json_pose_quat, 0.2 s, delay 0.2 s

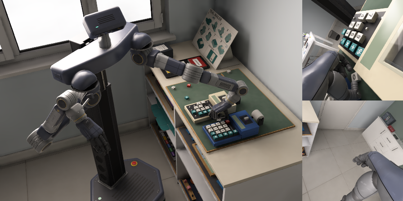R 277 -365 319, 1 0 -100, 100 1 1, 96, tips 15 -12 123, 21 106 124, 4 106 125, -13 107 122, -28 104 102. L 492 344 22, 12 -17 -98, 83 56 0, 14, tips 17 -27 107, 17 -67 108, 6 -44 74, -10 -40 66, -22 -39 60. Base. Camera 1175 -1051 1406, -50 60 -62, 80 60 -7
{"right": {"position": [0.277, -0.365, 0.319], "rotation": [0.002, 0.705, 0.709, 0.002], "gripper": 0.096, "thumb": [0.015, -0.012, 0.123], "index": [0.021, 0.106, 0.124], "middle": [0.004, 0.106, 0.125], "ring": [-0.013, 0.107, 0.122], "little": [-0.028, 0.104, 0.102]}, "left": {"position": [0.492, 0.344, 0.022], "rotation": [0.095, 0.467, 0.878, -0.049], "gripper": 0.014, "thumb": [0.017, -0.027, 0.107], "index": [0.017, -0.067, 0.108], "middle": [0.006, -0.044, 0.074], "ring": [-0.010, -0.040, 0.066], "little": [-0.022, -0.039, 0.060]}, "base": [0.000, 0.000, 0.000]}

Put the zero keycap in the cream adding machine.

{"right": {"position": [0.277, -0.364, 0.319]}, "left": {"position": [0.492, 0.344, 0.018], "gripper": 0.008, "thumb": [0.018, -0.030, 0.107], "index": [0.018, -0.060, 0.108], "little": [-0.021, -0.039, 0.059]}}
